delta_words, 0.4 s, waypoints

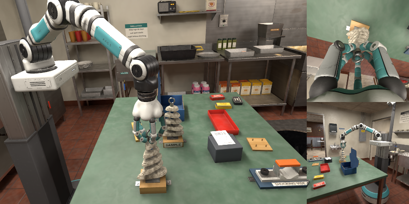R -35 409 618, 0 100 0, 80 0 -60, 27, tips 0 -22 147, 20 -6 146, 13 18 147, -13 17 146, -20 -7 146. Base. Camera 633, -2 41 91, 100 5 0

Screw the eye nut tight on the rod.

R right 0 ccw 48i500500500m500500500r500500500l499500500 B500500500
